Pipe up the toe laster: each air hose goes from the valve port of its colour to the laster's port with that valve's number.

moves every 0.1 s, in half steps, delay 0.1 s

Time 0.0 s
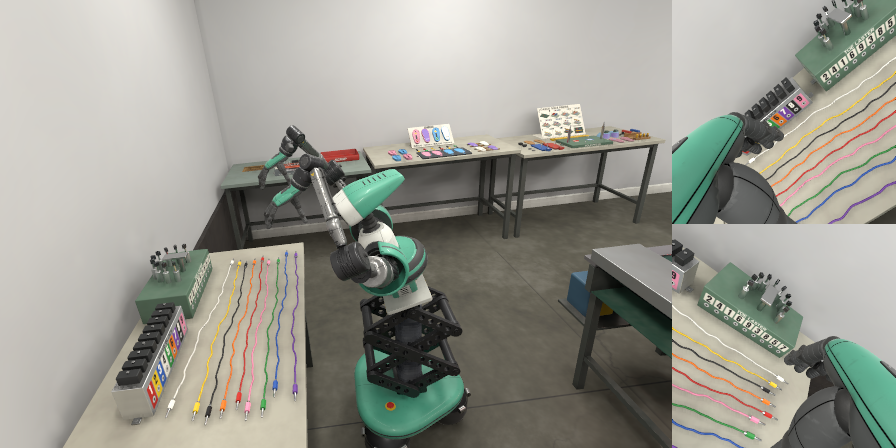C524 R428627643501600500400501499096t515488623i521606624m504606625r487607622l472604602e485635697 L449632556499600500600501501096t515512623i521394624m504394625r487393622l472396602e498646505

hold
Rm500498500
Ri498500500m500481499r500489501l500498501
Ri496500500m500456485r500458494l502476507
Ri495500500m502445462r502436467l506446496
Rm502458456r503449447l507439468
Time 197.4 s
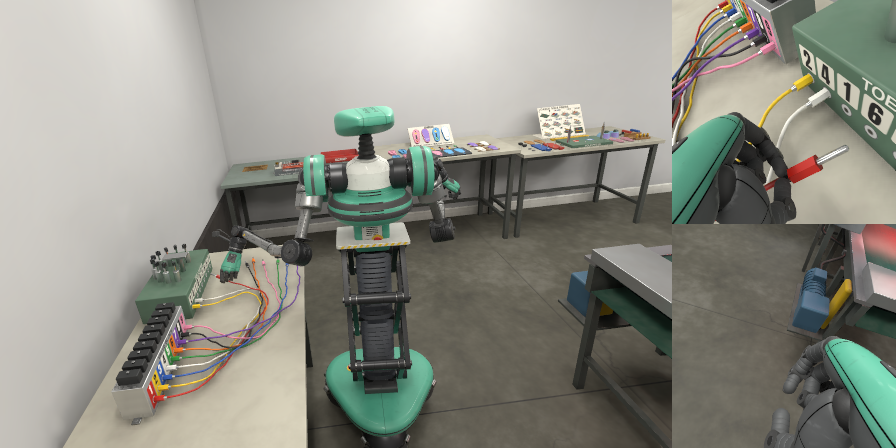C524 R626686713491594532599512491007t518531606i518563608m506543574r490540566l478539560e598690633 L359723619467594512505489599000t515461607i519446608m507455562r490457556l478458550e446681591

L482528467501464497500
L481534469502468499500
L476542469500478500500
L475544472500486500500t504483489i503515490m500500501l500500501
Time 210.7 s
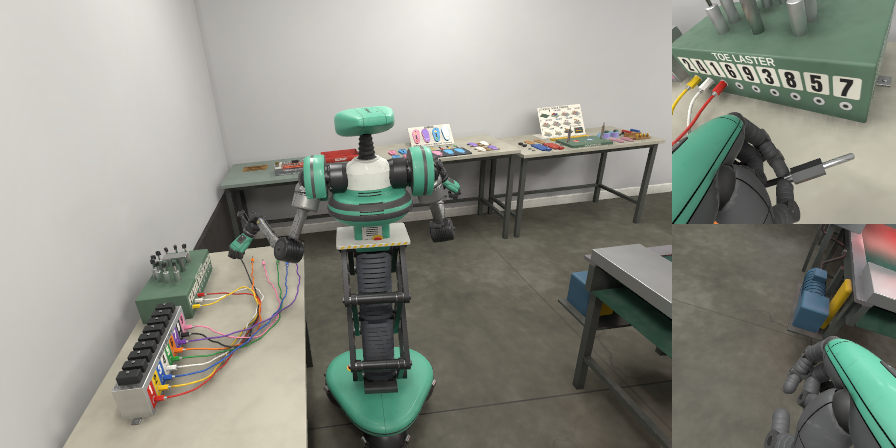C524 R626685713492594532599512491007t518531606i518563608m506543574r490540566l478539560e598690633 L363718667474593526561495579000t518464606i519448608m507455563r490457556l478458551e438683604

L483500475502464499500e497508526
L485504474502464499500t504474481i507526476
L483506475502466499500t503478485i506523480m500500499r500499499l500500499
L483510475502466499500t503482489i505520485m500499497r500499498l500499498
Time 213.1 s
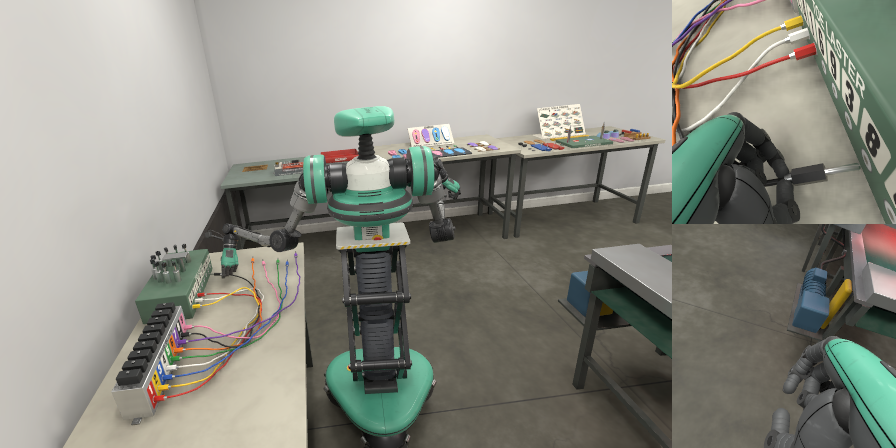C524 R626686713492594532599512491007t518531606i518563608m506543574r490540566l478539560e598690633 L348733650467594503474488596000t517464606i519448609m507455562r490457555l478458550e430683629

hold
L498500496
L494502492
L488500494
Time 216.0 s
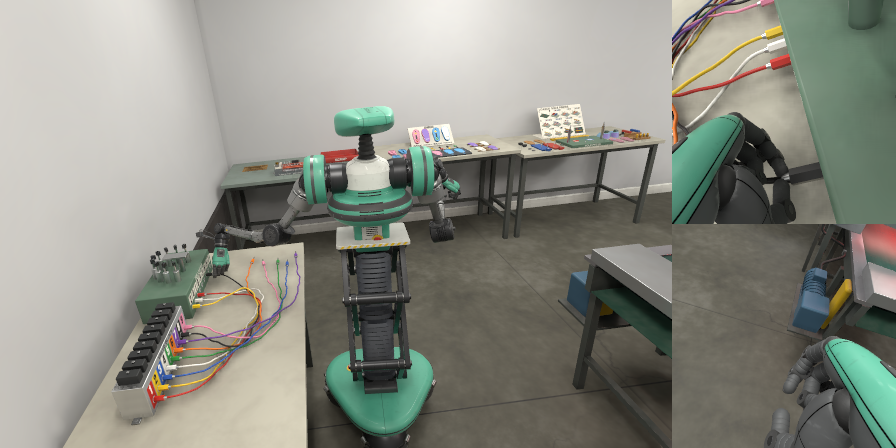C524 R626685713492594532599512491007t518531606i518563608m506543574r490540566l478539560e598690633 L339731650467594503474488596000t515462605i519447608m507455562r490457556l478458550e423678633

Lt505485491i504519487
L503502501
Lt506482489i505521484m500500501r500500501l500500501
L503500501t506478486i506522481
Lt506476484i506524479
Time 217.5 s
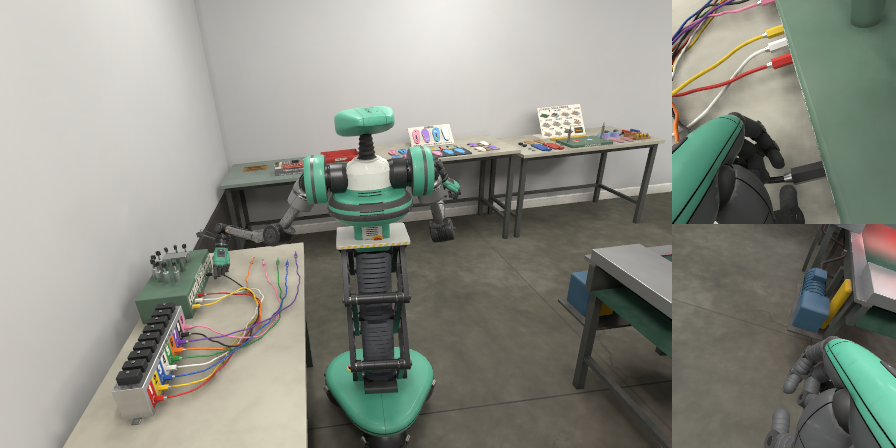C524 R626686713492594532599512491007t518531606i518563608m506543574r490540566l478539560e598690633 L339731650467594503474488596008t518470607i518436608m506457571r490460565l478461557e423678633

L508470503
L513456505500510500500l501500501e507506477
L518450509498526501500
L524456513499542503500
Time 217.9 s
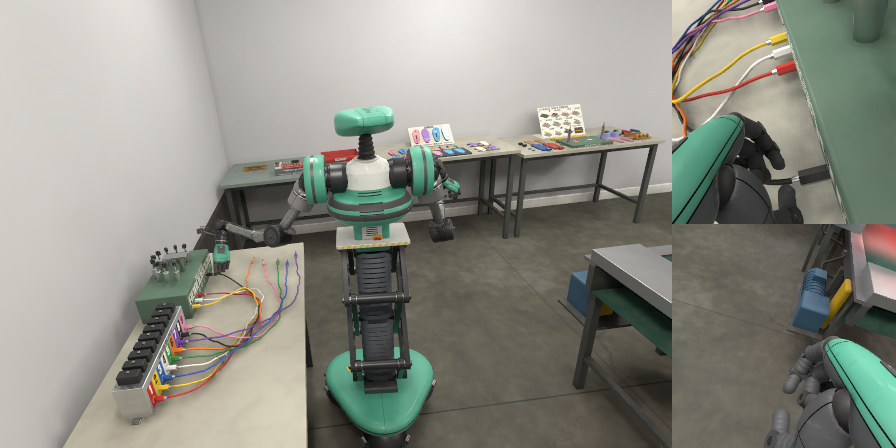C524 R626685713492594532599512491007t518531606i518563608m506543574r490540566l478539560e598690633 L341724651467594505480488597007t517469606i518437608m506457574r490460566l479461559e425680628

L528466517499550503500
L529474519497552504500
L531480523497552504500e523506442
L535484527498554501500e523502440
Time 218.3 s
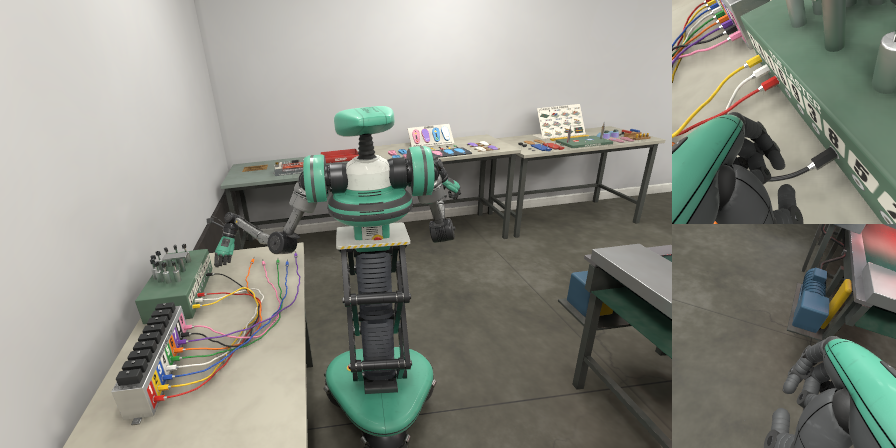C524 R626686713492594532599512491007t518531606i518563608m506543574r490540566l478539560e598690633 L348717656468593515517490598007t517469606i518437608m506457574r490460566l479461559e432683616

L541488529498554501500e524500444
L544494532499554503500e525500446
L546500536497554504500e522496449
L549506538497552504500e521492452
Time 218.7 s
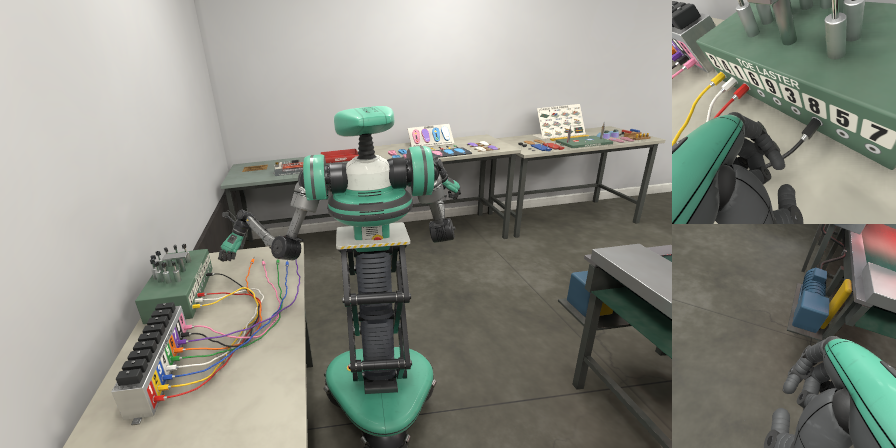C524 R626686713492594532599512491007t518531606i518563608m506543574r490540566l478539560e598690633 L357715663474593525555493583007t517469606i518437608m506457574r490460566l479461559e437683604

L549510538499552503500e520488453
L549514538499554503500e515486453
L549522538499554503500e510484455
L546526536499554503500
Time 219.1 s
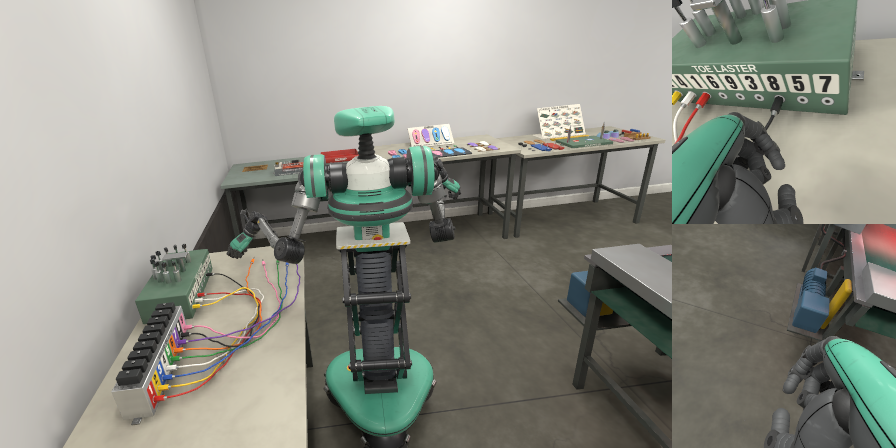C524 R626686713492594532599512491007t518531606i518563608m506543574r490540566l478539560e598690633 L368718672483593532584497555007t517469606i518437608m506457574r490460566l479461559e440680594

L542532531498554501500
L535538527498552501500
L528542522499550503500e487472468
L518542514499538503500
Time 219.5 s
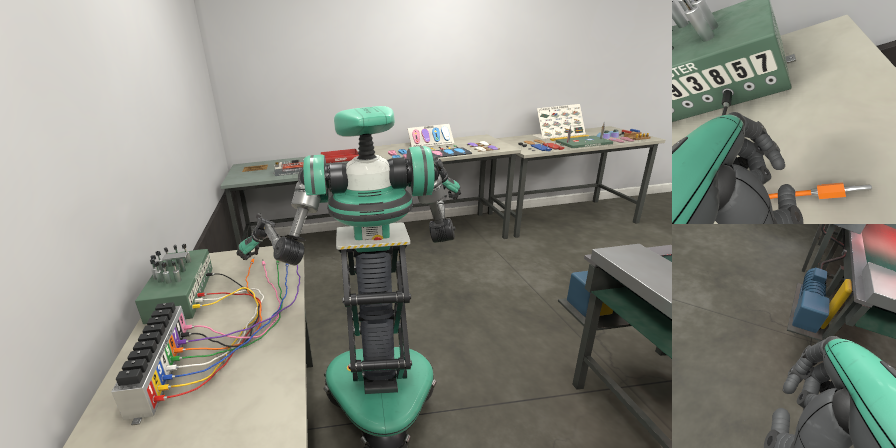C524 R626686713491594532599512491007t518531606i518563608m506543574r490540566l478539560e598690633 L378725679495594534598499518007t517469606i518437608m506457574r490460566l479461559e439675587

L510540506500520500500
L504528505500508500500
L501512502
L500502500
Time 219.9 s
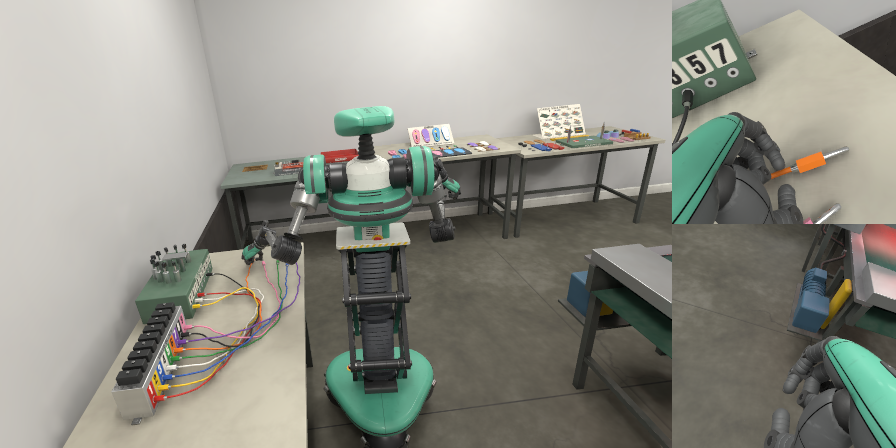C524 R626685713492594532599512491007t518531606i518563608m506543574r490540566l478539560e598690633 L380733681499594534600500503007t517469606i518437608m506457574r490460566l479461559e439674586

hold
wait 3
L497500499
hold
hold
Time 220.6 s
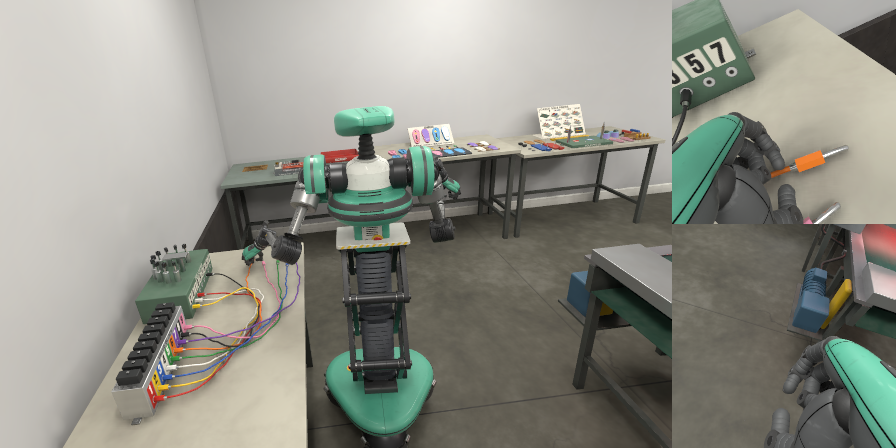C524 R626686713492594532599512491007t518531606i518563608m506543574r490540566l478539560e598690633 L380733681499594534600500503007t517469606i518437608m506457574r490460566l479461559e439674586

hold
L491506504500504500500
L482512509500508500500
L478520510502510499500
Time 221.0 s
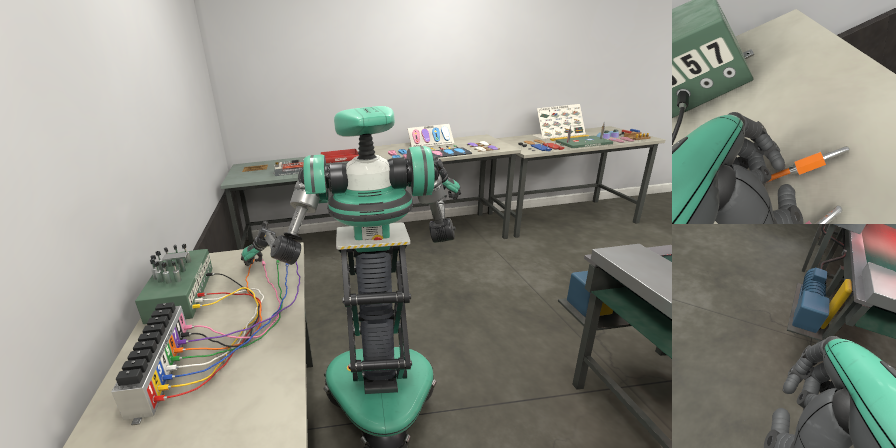C524 R626686713491594532599512491007t518531606i518563608m506543574r490540566l478539560e598690633 L378734681500594534600500500007t517469606i518437608m506457574r490460566l479461559e437674587

L482524509502510499500
L491520504
L498514501
hold
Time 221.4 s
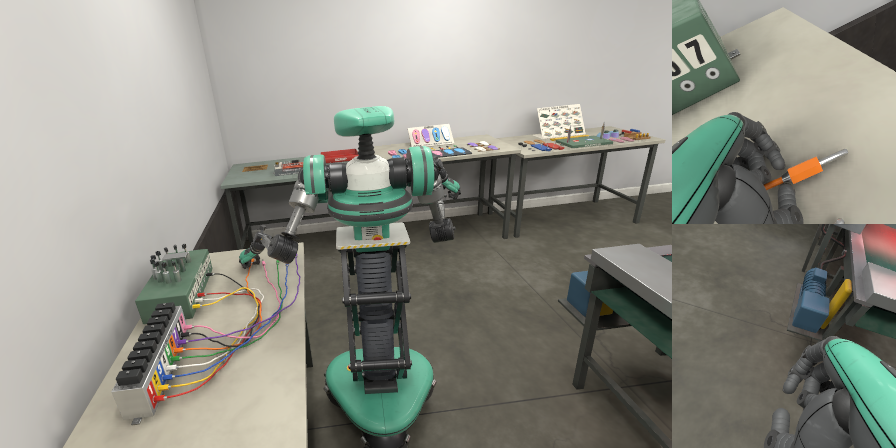C524 R626685713492594532599512492007t518531606i518563608m506543574r490540566l478539560e598690633 L375738683502594535600500496007t517469606i518438607m506457574r490460566l479461559e435674589

hold
Lt500500501
hold
Lt500498501i500502501
Lt500496500i500504500
Lt500496500i500505500
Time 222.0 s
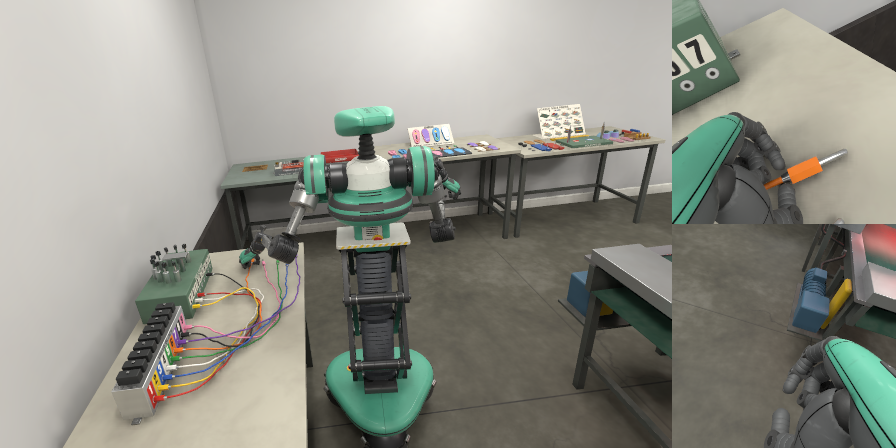C524 R626686713491594532599512491007t518531606i518563608m506543574r490540566l478539560e598690633 L375738683502594535600500496004t518467606i518439608m506457574r490460566l479461559e435674589

Lt500497500i500505500
Li501504500
Lt500498500i501504500
Lt500498498i501504498
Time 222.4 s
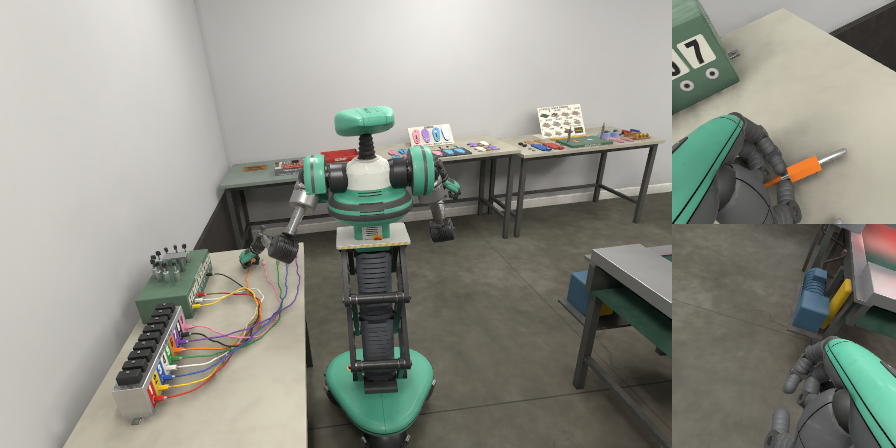C524 R626686713491594532599512491007t518531606i518563608m506543574r490540566l478539560e598690633 L375738683502594535600500496000t518464606i519443608m506457574r490460566l479461559e435674589

Lt501487492i502513492m500500497r500500497l500500498
Lt503476484i505522483
Lt504474481i505524480m500500497r500500497l500500497
Li505524481m500500497r500500497
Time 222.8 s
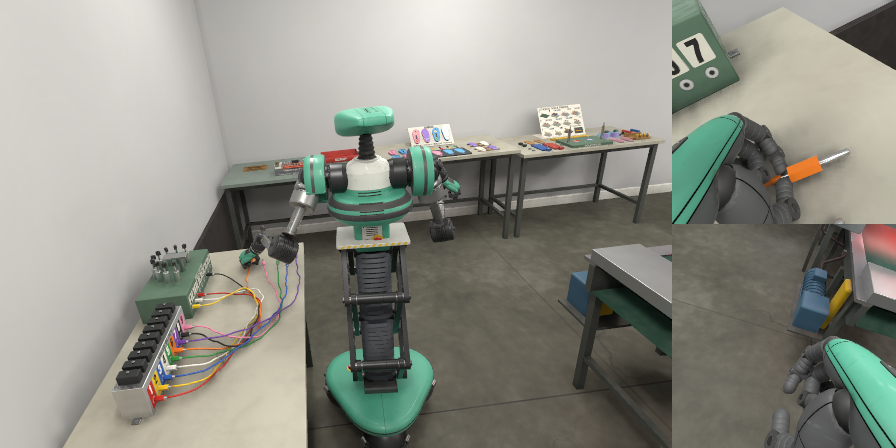C524 R626686713491594532599512491007t518531606i518563608m506543574r490540566l478539560e598690633 L375739683502594535600500496000t518462604i519446606m506456571r490460563l479461557e435674589

L499494498t504475482m500500497r500500497l501499498
L499482498m500500497r500500497l501499498e493492495
L498466501i506524482m500500497r500500497l501499498e489486490
L499456503t503479486i505521486m500500497l500500498e489486490
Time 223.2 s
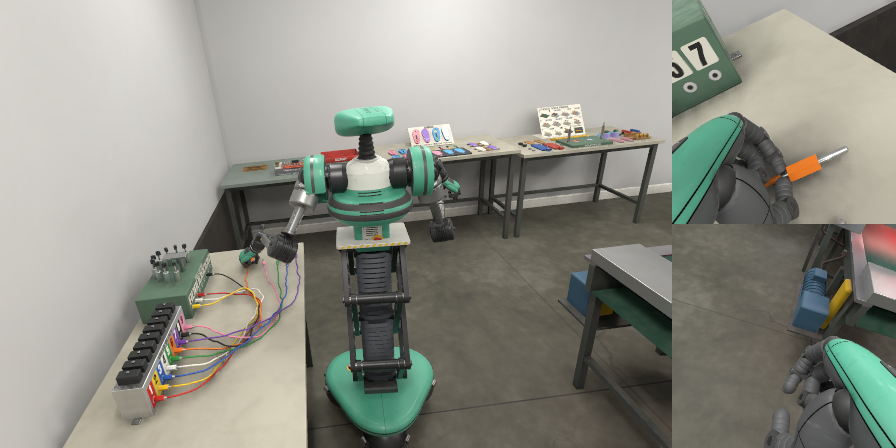C524 R626686713492594532599512491007t518531606i518563608m506543574r490540566l478539560e598690633 L375735683502594534600500496000t518462605i519445607m506456568r490460560l479460554e434673588

L500454500t503483489i504518489m500500497r500499497l500500498e491486491
L500458500t502486492i503515492m500500497l500500498e494488492
L501474502t502487492i503514492m500500497r500499497l500499498e496492495
Lt502486492
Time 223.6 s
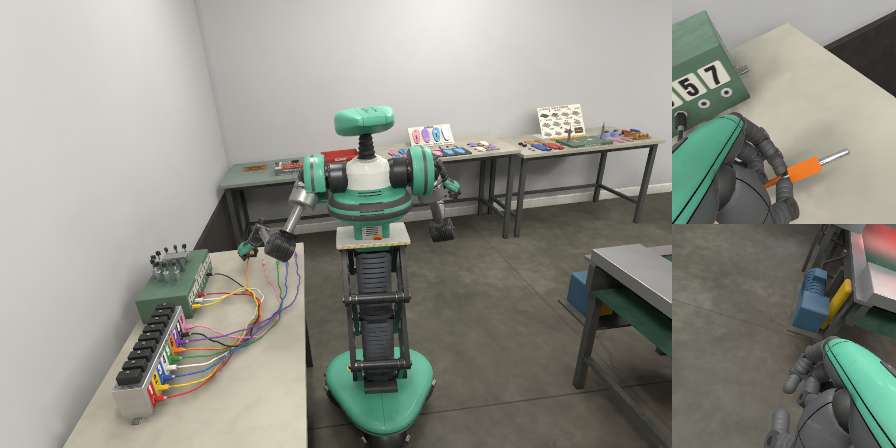C524 R626685713492594532599512491007t518531606i518563608m506543574r490540566l478539560e598690633 L376727683502594534600500496000t518463606i519446608m507456564r490459557l479459552e433670586

hold
L498500501m500498499r499498500l500499500
L497496499500498500500
L493480499500490500500
L487462495500482500500
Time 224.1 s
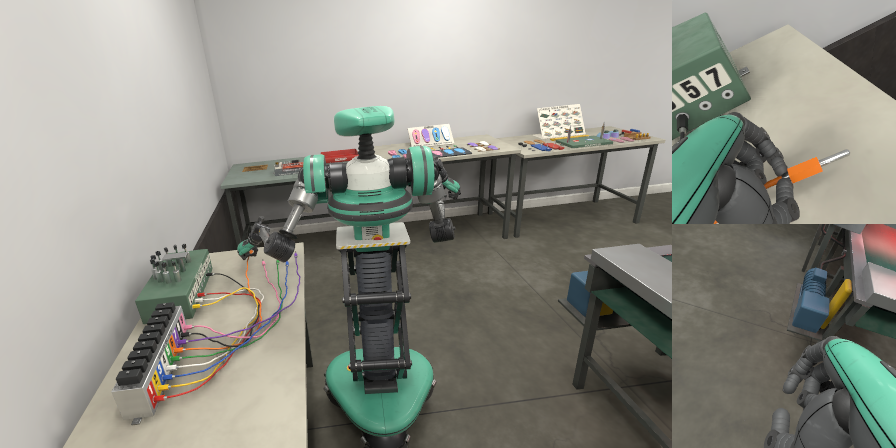C524 R626686713492594532599512491007t518531606i518563608m506543574r490540566l478539560e598690632 L375726682501594534600500498000t517463606i519446608m507455562r490458556l478458551e433671586

L481448489502472499500
L479442484501466497500
L478446477501464497500t503483490i504517489e497510512
L479452470501462497500t503480487i504519486e497508512
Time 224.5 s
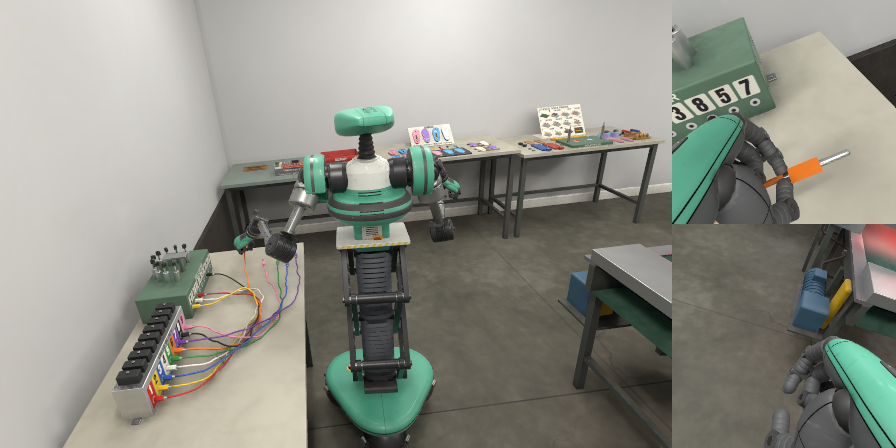C524 R626686713491594532599512491007t518531606i518563608m506543574r490540566l478539560e598690633 L371715679495594535598498519000t517463606i519446608m507454562r490457556l478458551e433673589

L480460463501462497500t503477485i505521484e503508510
L483466459502462499500t504475482i506523482e504508509
L483476455502462499500r500499499
L485482450501462497500
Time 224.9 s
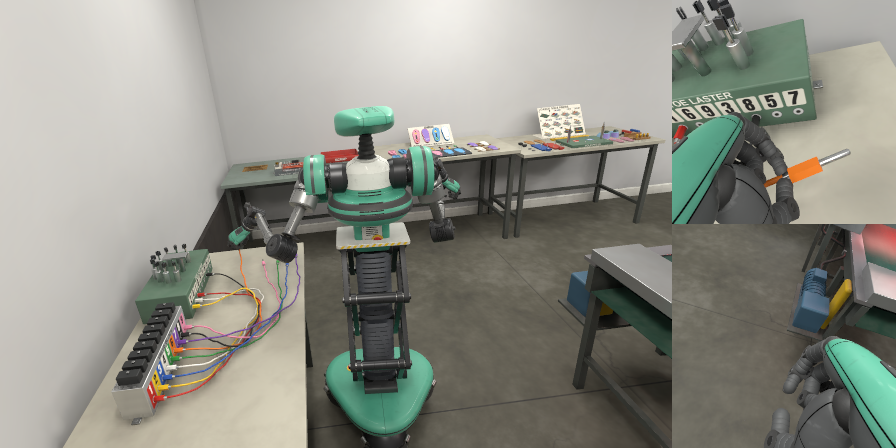C524 R626686713492594532599512491007t518531606i518563608m506543574r490540566l478539560e598690633 L366707671486593534589496546000t518462606i519446608m507454562r490457556l478458551e434675590

L486488447501462497500
L486492443499462498500t503479486i505520486m500500499r500499499l500500499
L487500440499464498500t502483490i503516489r500499498e511504499
L488504442501464497500t502486492i503514491r500500499e511504499
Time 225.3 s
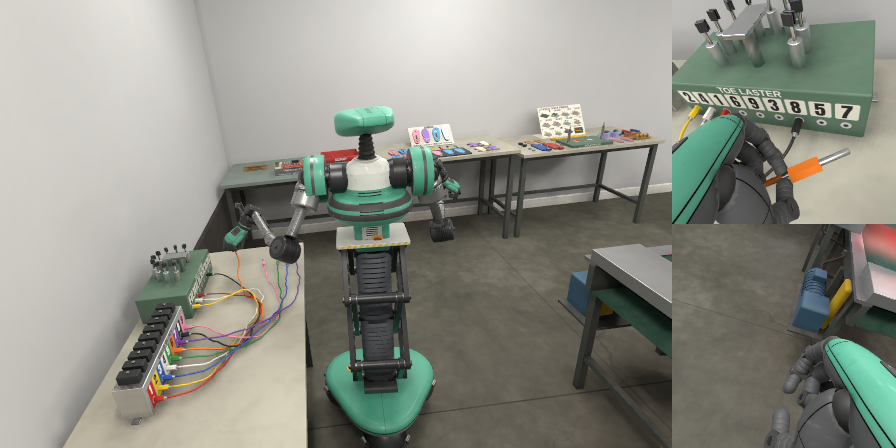C524 R626685713492594532599512491007t518531606i518563608m506543574r490540566l478539560e598690633 L363704659479593530572494569000t518463606i519446608m507454562r490456555l478458551e437677591

L489510439501462497500e514508502
L489514439501462497500m500500501e515510504
L489518439501462497500e513510505
L489522439501462497500e512510506
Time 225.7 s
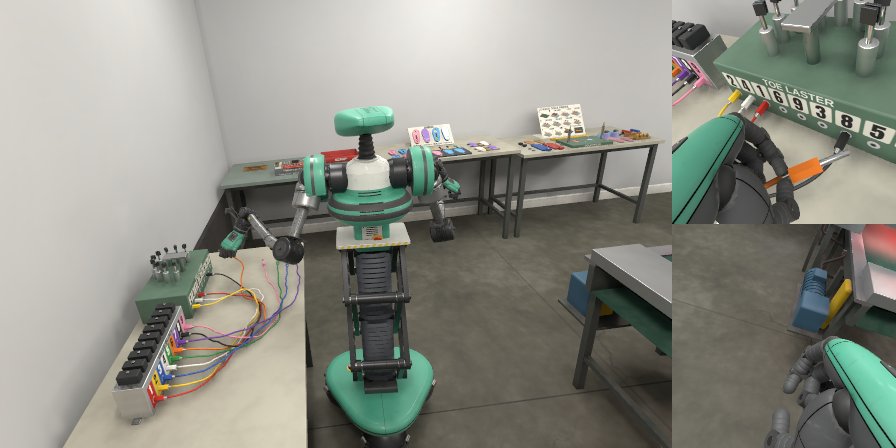C524 R626686713492594532599512491007t518531606i518563608m506543574r490540566l478539560e598690633 L360707645473593525549491587000t518463606i519446608m507454562r490457555l478458550e440679592

L488526443501464497500e511510508
L489530445501464497500e508510512
L490534447499462498500e505510515
L490536452499462498500e501510517
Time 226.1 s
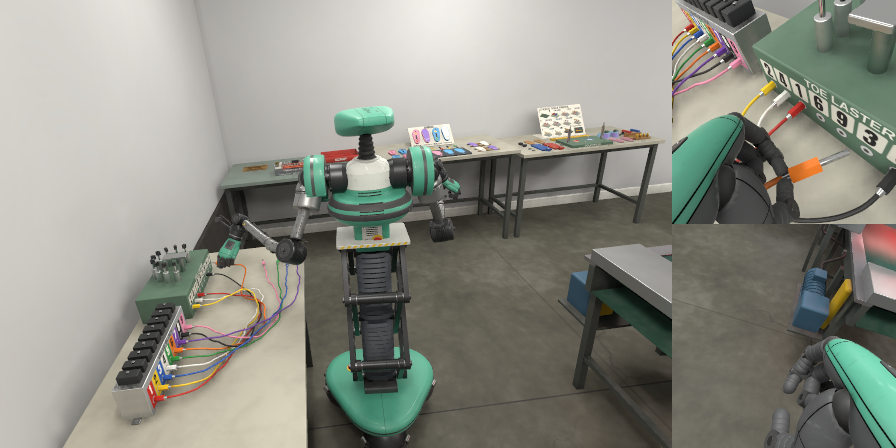C524 R626686713491594532599512492007t518531606i518563608m506543574r490540566l478539560e598690633 L357713632469593518523489597000t518463606i519446608m507454562r490457555l478458550e442681594

L488536457502462499500e497508521
L486540462502464499500
L484554461499476498500t502484491i503515490r500500501l501500501
L480562463500488500500t503481488i504518487
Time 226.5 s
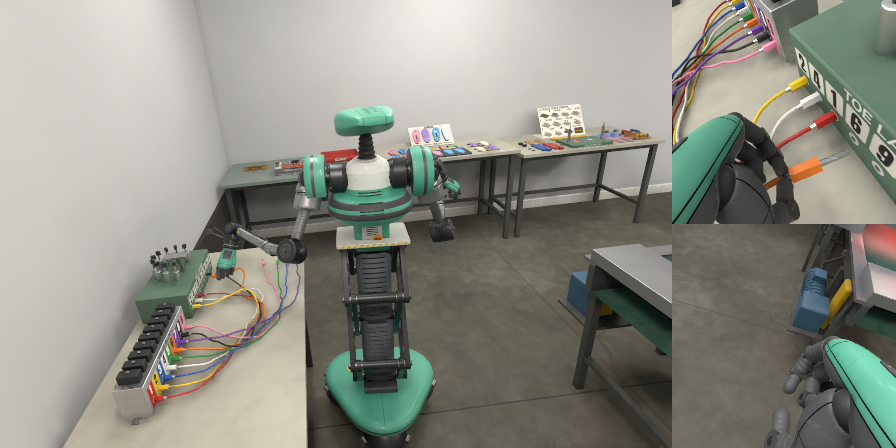C524 R626685713491594532599512491007t518531606i518563608m506543574r490540566l478539560e598690633 L354722623467594510496488599000t518463606i519446608m507454562r490457555l478458550e441683599

L483554475t503478486i504520485
L489536490t503476483i505522482
L495518498t504474481i506524480
Lt505472478i507526477
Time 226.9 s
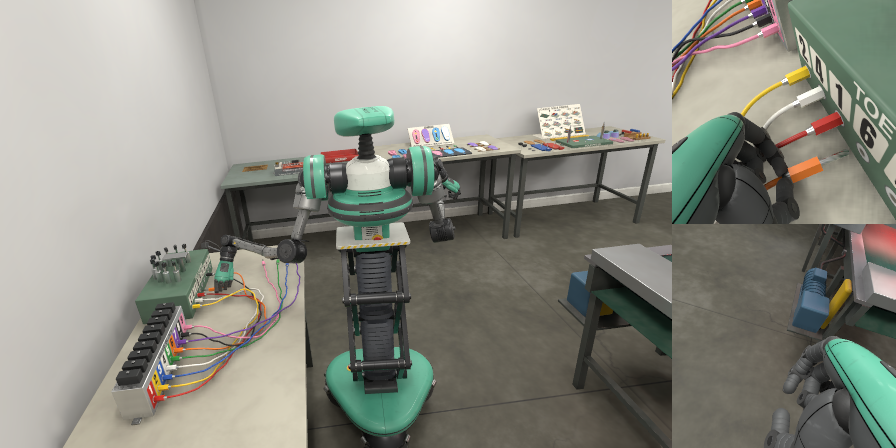C524 R626685713491594532599512491007t518531606i518563608m506543574r490540566l478539560e598690633 L351732618467594509493488599000t518462606i519446608m507454562r490457556l478458551e441683600

Lt504473480i506525479
Lt503477484i505522483m500500499r500500499l500500499
Lt503481487i504519486r499499498
L498494505t502484491i503515490
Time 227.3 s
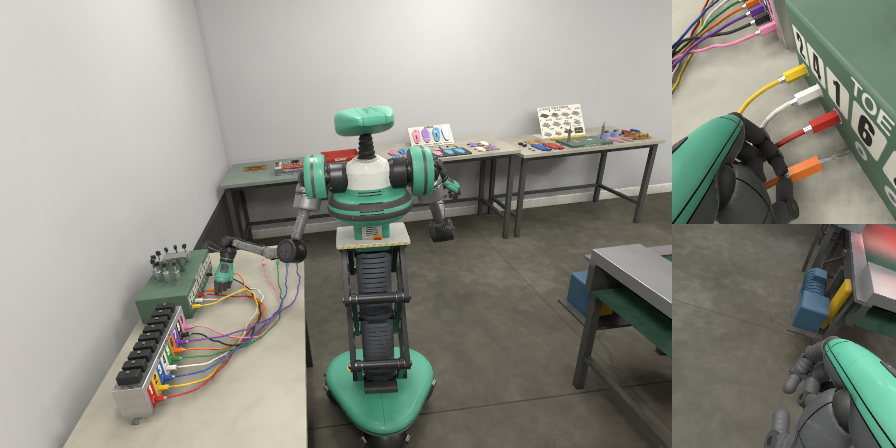C524 R626686713492594532599512491007t518531606i518563608m506543574r490540566l478539560e598690633 L351733618467594509493488599000t517462606i519446608m507454562r490457555l478458550e441683600

L496490511t502485492i503514491
L497492508500500500500r500500501
L499498503
hold
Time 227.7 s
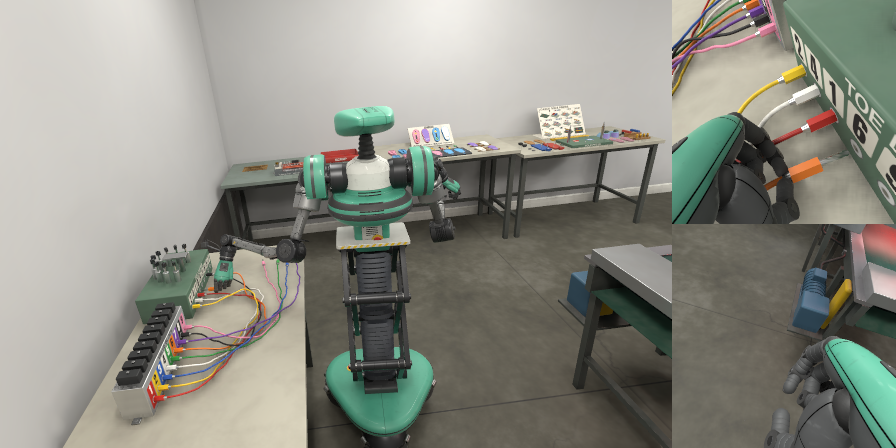C524 R626686713492594532599512491007t518531606i518563608m506543574r490540566l478539560e598690633 L350731620467594509493488599000t517463607i519446609m507454561r490456555l478458550e440683601

hold
L496494500t502485491m500500501r500501500l500500501
L492492502
L489494501
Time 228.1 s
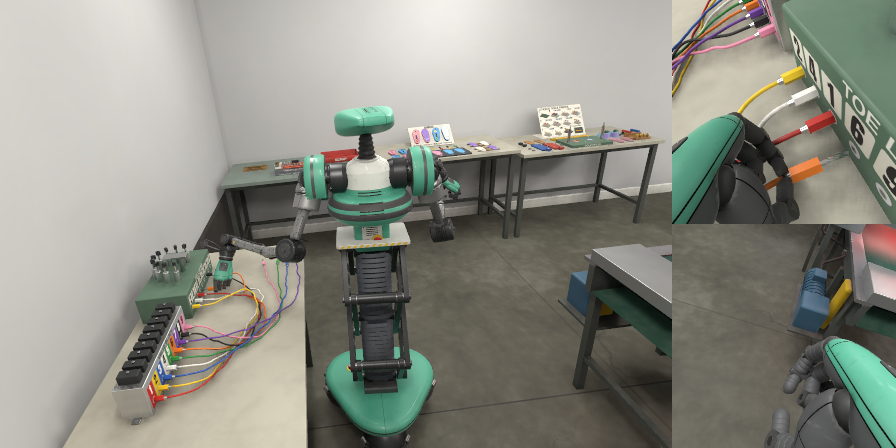C524 R626686713491594532599512491007t518531606i518563608m506543574r490540566l478539560e598690633 L349730620467594509493488599000t517463607i519446609m507454562r490457556l478458551e440683601

L487498500
L487504500
L487506500e487494500
L491504500t503482489i504517488
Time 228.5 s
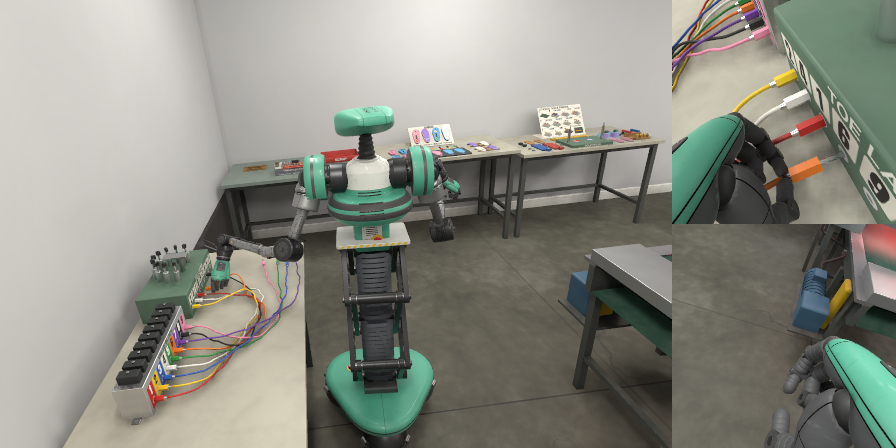C524 R626686713491594532599512491007t518531606i518563608m506543574r490540566l478539560e598690633 L346731620467594509493488599000t517463607i519446609m507454562r490457556l477458551e437682602

Lt502484490i503516489
hold
Lt502485491i503514490
L496500500t503481488i504518487
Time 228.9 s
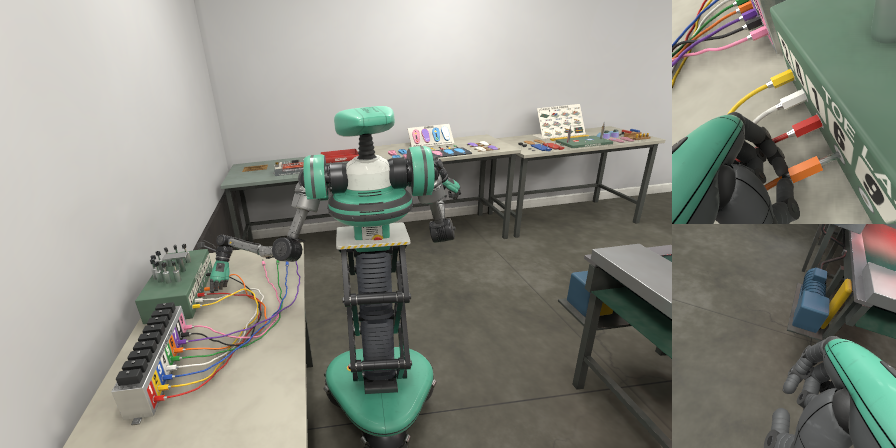C524 R626686713491594532599512491007t518531606i518563608m506543574r490540566l478539560e598690633 L346731620467594509493488599000t518463607i519446608m507454562r490457556l477458551e437682602

L487500500t503478485i504521484
L476498500t504476483i506523482
L469496499t504474480i506524479
L468498498t505472478i507526477
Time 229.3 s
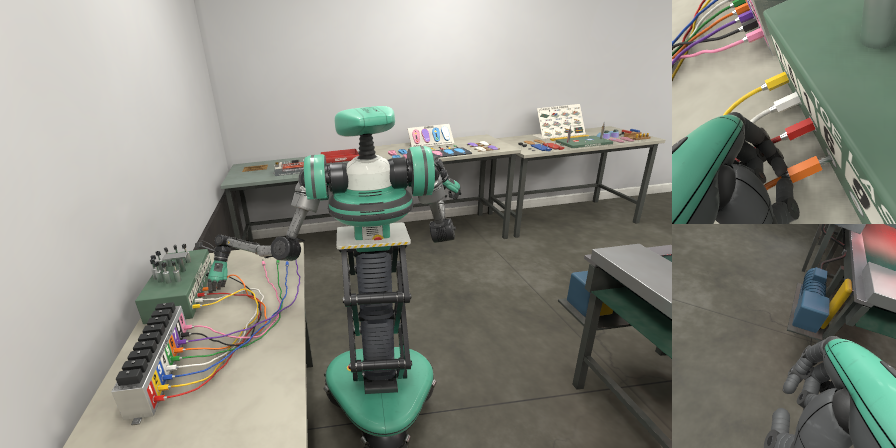C524 R626686713491594532599512491007t518531606i518563608m506543574r490540566l478539560e598690633 L344731620467594509492488599000t517462606i519446608m507454562r490457556l477458551e434681603

L469494499
L464494499
L469498499
L476496500
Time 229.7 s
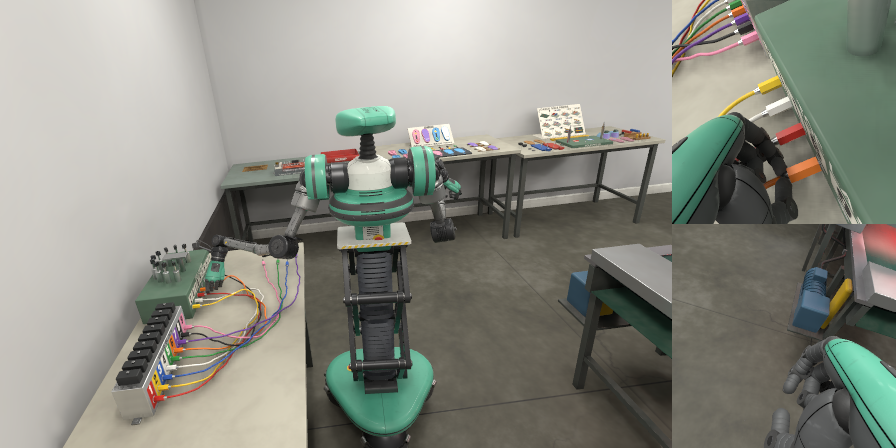C524 R626686713491594532599512491007t518531606i518563608m506543574r490540566l478539560e598690633 L341731619467594509492488599000t517462606i519446608m507454562r490457556l478458551e432680605

L484498499
L490500498
L496502500
L502502499
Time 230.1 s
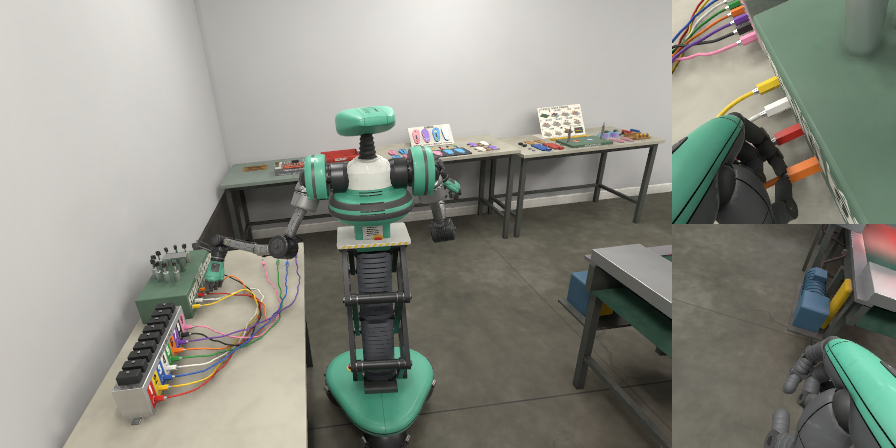C524 R626686713491594532599512491007t518531606i518563608m506543574r490540566l478539560e598690633 L341731619466594509492488599000t517462606i519446608m507454562r490457556l478458551e432681604

L502502499
hold
hold
Lt505475481i506524480m500501501r500500501l501501501
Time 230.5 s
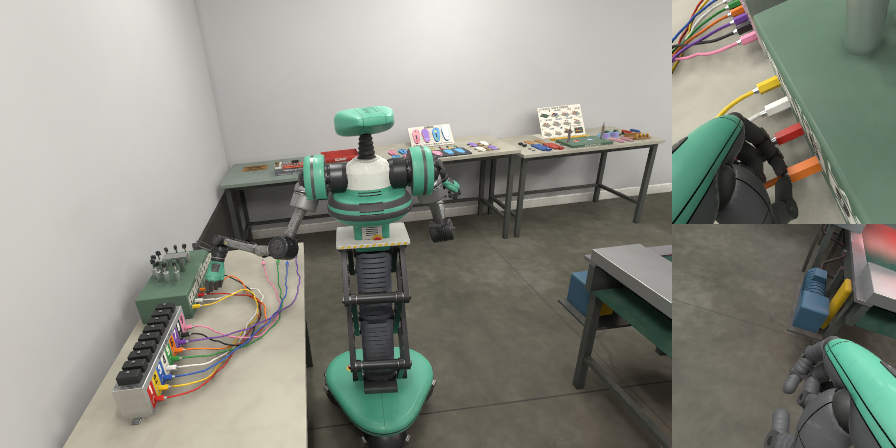C524 R626686713491594532599512491007t518531606i518563608m506543574r490540566l478539560e598690633 L341731619466594509493488599000t517462606i519446608m507454562r490457556l478458551e433681604

Lt503486491i503513490m500501505r500500503
Lt501501500i500497498m500501508r500502507l501503505
Lt501507502i499491500m500501507r500502508l501502508
Lt501508502i499491500r500502506
Lt500507501i499491501m500500502r500501503
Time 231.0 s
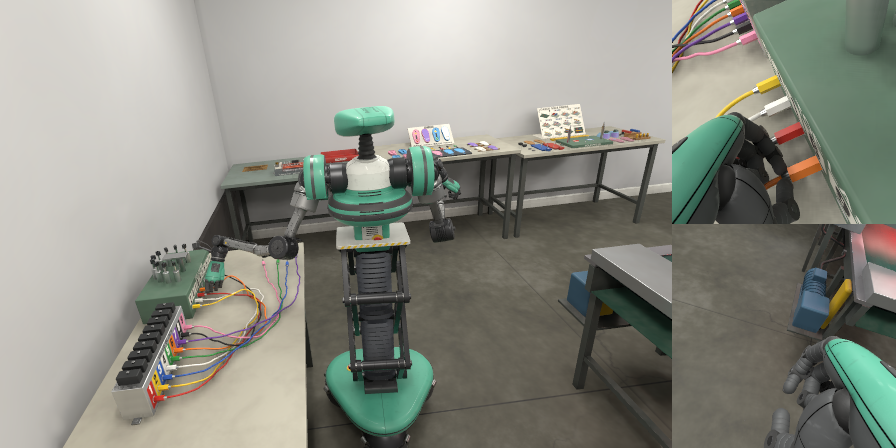C524 R626686713491594532599512491007t518531606i518563608m506543574r490540566l478539560e598690633 L341731620467594509493488599001t518466607i519442607m507456570r490459563l479461557e433681604

Lt500502499i499492501m500500502r500500502
Li499493502m500500502r500500501
L503490496t500499499m500500502r500500501
L508472498i499494502m500500502
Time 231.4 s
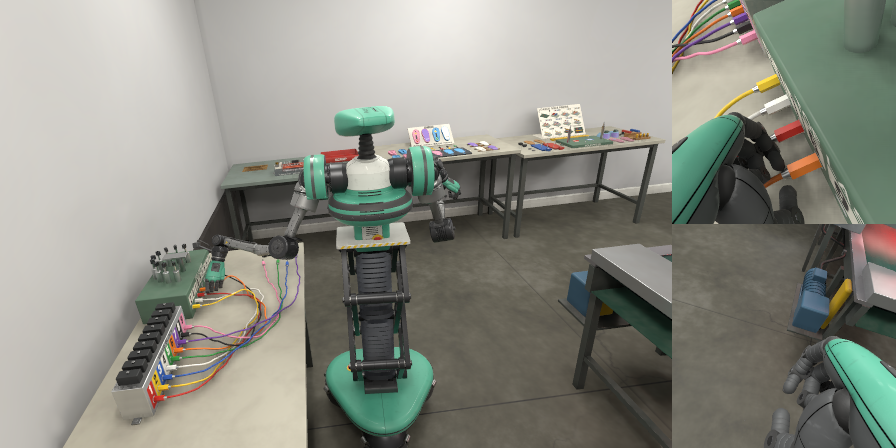C524 R626686713491594532599512491007t518531606i518563608m506543574r490540566l478539560e598690633 L341731620467594509493488599007t518469607i518438607m507456572r490460566l479461559e433681604

L517456507500510500500
L528446522498526501500i500501500e523496460
L539448535497540504500i500504500
L548460544497550504500
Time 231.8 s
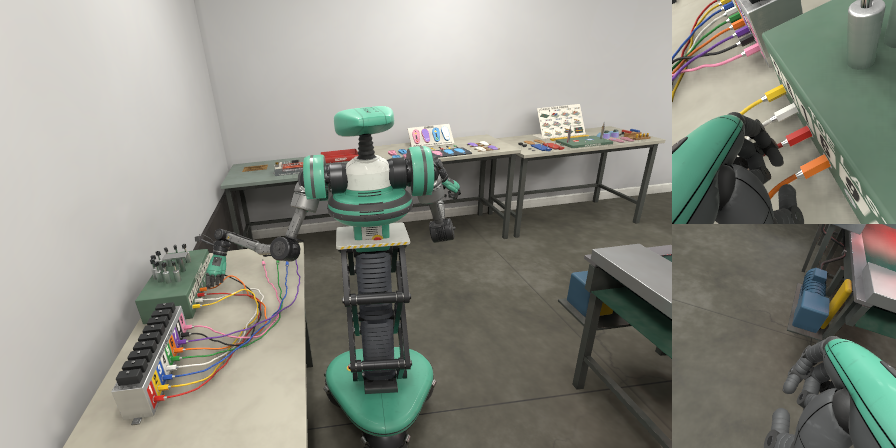C524 R626685713492594532599512492007t518531606i518563608m506543574r490540566l478539560e598690633 L346721623467594512506489599009t518469606i517434608m507456574r490460566l479461559e438680597

L555472556497554504500
L564480565498554501500e538490455
L571488575498554501500e527482454
L579496582497554504500e510468451
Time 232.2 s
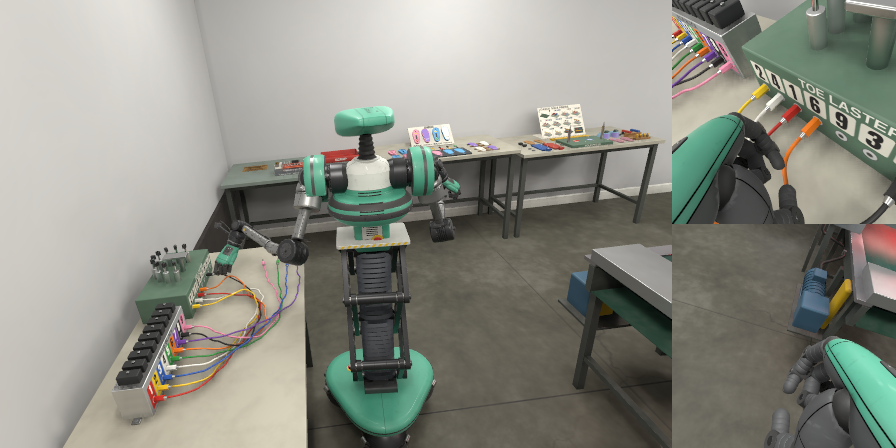C524 R626686713492594532599512491007t518531606i518563608m506543574r490540566l478539560e598690633 L359715636472593522544492589008t518469606i518437608m507456574r490460566l479461559e446678587

L585506586497554504500e514478464
L587514589496554502500
L584522588498554501500
L581530585499554503500
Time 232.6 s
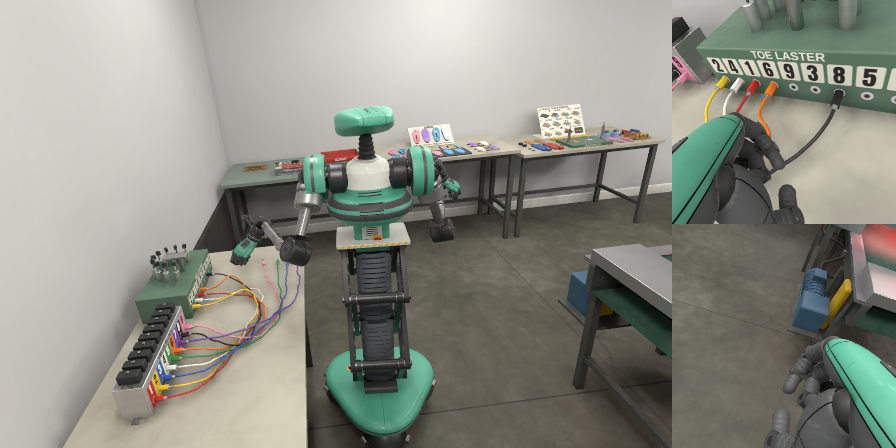C524 R626686713492594532599512491007t518531606i518563608m506543574r490540566l478539560e598690633 L378717656480594529576497564008t518469606i518437608m507456574r490460566l479461559e448675582

L572538572497554504500e492486488
L556544557497552504500e482482486
L539546539498540501500e485486492
L521542521500522500500e493496499
